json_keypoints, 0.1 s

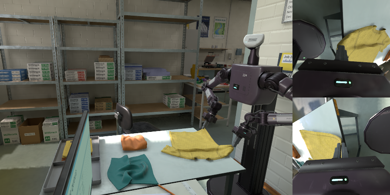R 289 -160 56, 40 -8 -91, -90 16 -41, 3. L 264 164 65, 40 -7 -91, 90 -16 41, 0. Base. Camera 1134 1093 662, -26 -94 -24, -97 26 2
{"right": {"points": [241.2, -151.1, 165.4, 299.6, -161.9, 60.6, 279.3, -158.3, 51.3]}, "left": {"points": [215.9, 173.3, 174.8, 273.3, 162.7, 69.5, 255.3, 166.0, 61.3]}, "base": [0.0, 0.0, 0.000]}

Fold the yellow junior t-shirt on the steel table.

{"right": {"points": [241.5, -151.4, 165.3, 300.1, -162.3, 60.5, 279.2, -158.5, 51.0]}, "left": {"points": [216.5, 172.0, 174.4, 274.1, 161.4, 69.1, 255.5, 164.7, 60.7]}}
